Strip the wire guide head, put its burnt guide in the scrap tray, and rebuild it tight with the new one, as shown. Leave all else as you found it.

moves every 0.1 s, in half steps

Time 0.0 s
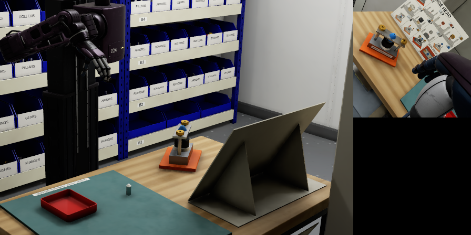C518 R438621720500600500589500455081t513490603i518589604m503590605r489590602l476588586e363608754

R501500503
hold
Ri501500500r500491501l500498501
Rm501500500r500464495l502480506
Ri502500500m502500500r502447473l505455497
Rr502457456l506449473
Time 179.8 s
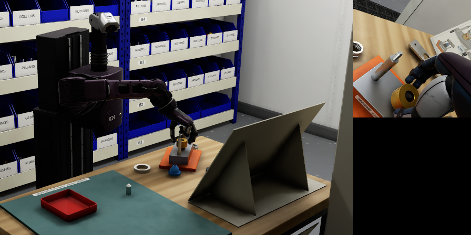C518 R511670709500600500600500491039t513513605i521564605m505565605r492535550l481534545e426624682

R501498503500610500500i499501500r500498504l501499503
R502498501498606499500r500499504
R502498501498572499500r500500504l500500501
R500500500498530499500l500500501
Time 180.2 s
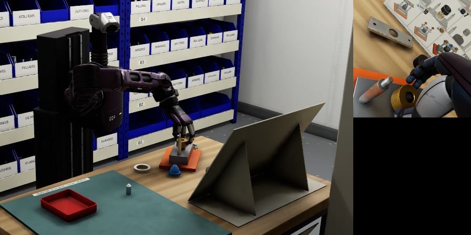C518 R511670710501600500577500436039t513513605i520565605m505565605r492534554l482533548e435616687

R498500499500508500500l500500501
Rl500500501
Rl500500501
R501500504t500505500i500496500m500495500l501500501
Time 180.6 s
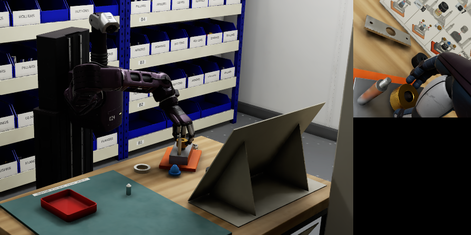C518 R511670709501600500576500435039t513513605i520565605m505565605r492534555l482533549e436616687

hold
R499500502499498502500t500505500i500496500m500495500
R499498502500496500500t499500500i500496500m500495500
R501498503500494500500i500496500m500499500
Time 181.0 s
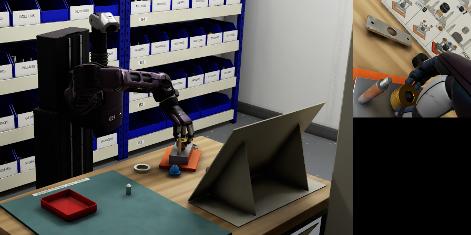C518 R511670709500600500577500436032t513516605i520560605m505560606r492534555l483533549e436616687

R499500502500486500500i500496500
R499500502500476500500t500504499i501500500m500497499e482508492
R499498504500444500500t501511498i500498499m500494498r500500499
R499498504500412500500t501514497i499496499m500493498r500500497l500500498
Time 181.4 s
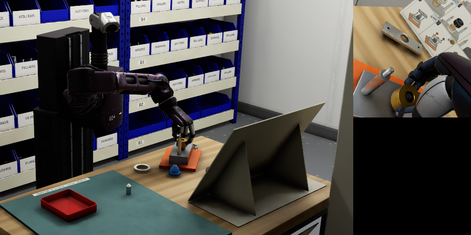C518 R511670710500600500592500462030t513517604i520559605m505560605r492534555l483533549e432618685

R499498502500396500500i499494499m500492498
R501496503500392500500t501514497m500491497
R501496503501392498500t501515497i499493499m500490497r500500498l500500498
R501496503501390498500t501516496i499493498r500500498
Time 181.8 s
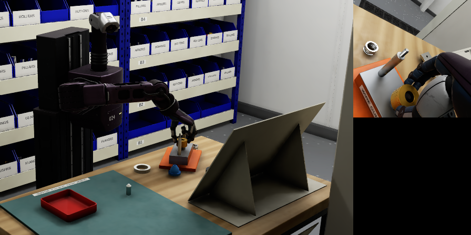C518 R511670710500600500593500537029t513517604i520558605m505559605r492534552l482533547e426628680

R499496502501390498500r500500498l501500498
R501496504500394500500r500500498l501501498
R501498504502428501500e545510504
R501498504502470501500r500500498l500500498
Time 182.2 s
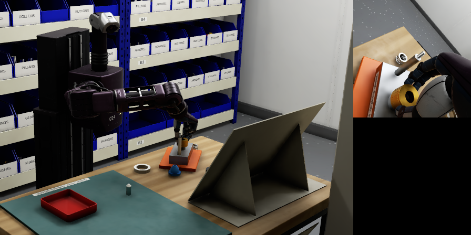C518 R511670710500600500555500583029t513517604i520558605m505559606r492534550l483534545e435633680

hold
hold
Rr499501499l500501499
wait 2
R498498499
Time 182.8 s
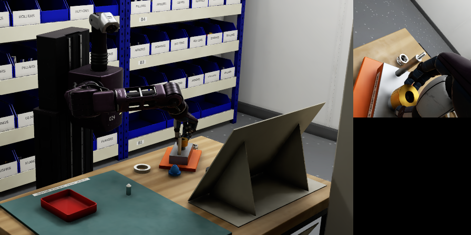C518 R511670710500600500555500584028t513517604i520558605m505559605r491535548l482534543e435633680

Rr500501499l500501500
hold
hold
R499476502500502500500
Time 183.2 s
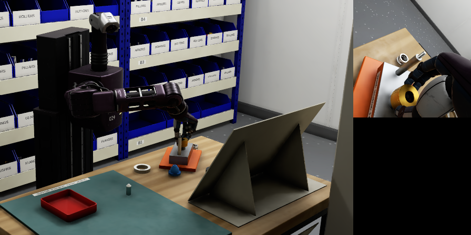C518 R511670709500600500555500584028t513517604i520558605m505559605r491535547l482535543e435633680

R499452502500508500500
R499422502498524499500e489464509
R499410496498540499500e480456510
R498416468500548500500e474464508
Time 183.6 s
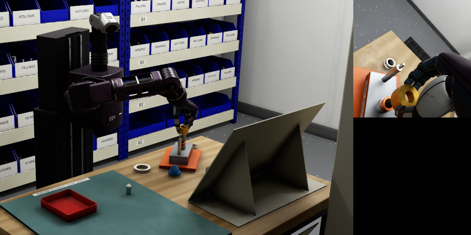C518 R511656709500600500567500574028t513517604i520558605m505559605r491535547l482535543e433626682

R499444434500550500500e474482502
R501484410500552500500e476500496
R501516401500550500500e473512493
R501534395500550500500e477518492
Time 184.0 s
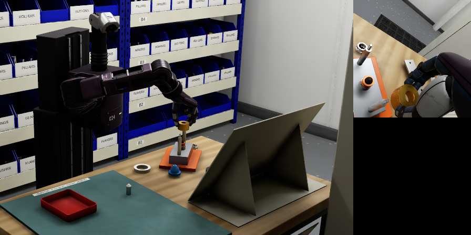C518 R511651692500600501589500545028t513517604i520558605m505559605r491535547l482535543e428625682

R503540398498550499500
R501554408498552499500
R501568422498552499500
R500584449498550499500
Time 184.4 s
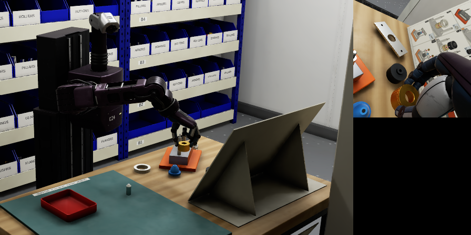C518 R512662672500600501600500510028t513517604i520558605m505559605r491535547l482535543e425630680

R500590475498548499500
R500582494498534499500e489516494
R499568502500518500500
R499554504
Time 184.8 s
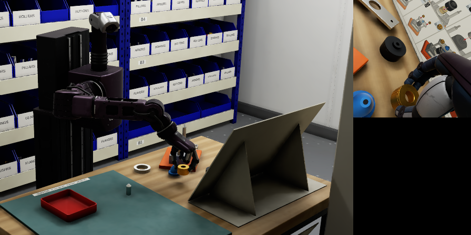C518 R512678668500600500599500484028t513517604i520558605m505559605r491535547l482535543e422634678

R499540504e497526495
R499518504498500499500
hold
R499498502
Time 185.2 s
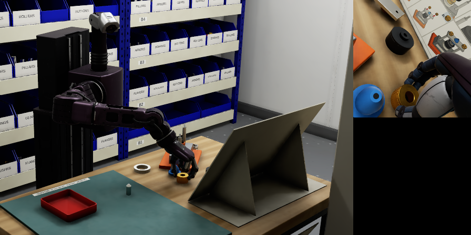C518 R512684668501600500599499484028t513517604i520558605m505559605r491535547l482535543e422637678

hold
Rt500512498i499495499m500493498r500501500
Rt500504500i500498500m500498500r500501500
Rt500499500i500501500m500501500r500499500
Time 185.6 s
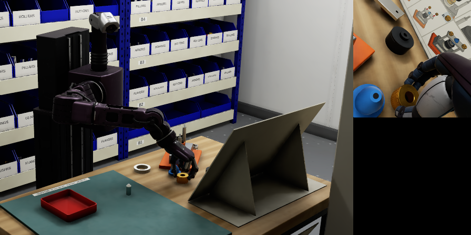C518 R512684668501600500599499484030t513516605i520558605m506560606r492536547l482535543e422637678

Rt500497500i500503500m500503500r500499500
Rt500496500i500505500m500505500
Rt500493499i500508500m500508499r500500503l500498502
Rt500496500r500499503l500499502
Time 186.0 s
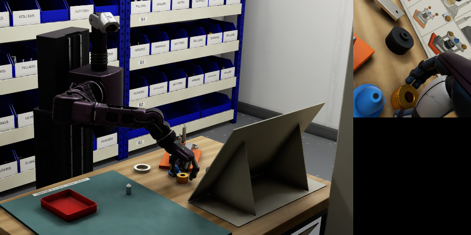C518 R512684668501600500599499484042t513511604i520565605m506566605r492535549l482534544e422637678

Rm500503500r500499506l500498505
Ri500502500l500499503
hold
R501494503r500500502l501500501
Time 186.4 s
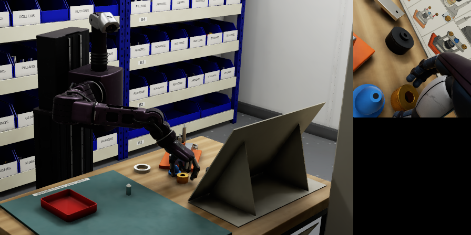C518 R512684668500600500599500484045t513510605i520568605m506568606r492534554l482533547e422637678

R501470503r500500502l501500501
R500442506l500500501
R499420521l500500501
R499416540l500500502
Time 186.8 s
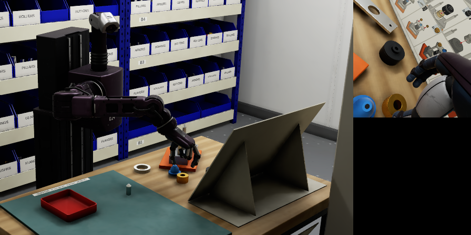C518 R512672671501600500599499484045t513510605i520568605m506568606r492534555l482533549e422634678

R499434567
R499460592e499472508
R499480605e501472509
R498488607
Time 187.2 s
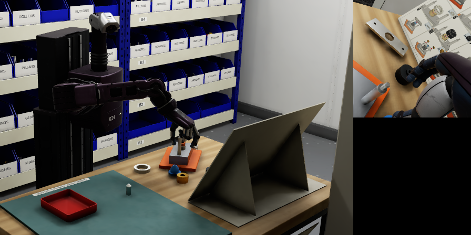C518 R511664689501600500599499484045t513510605i520568605m506568606r492534556l482533550e422628680

R498494601
R497496590
R498496575
R499496559
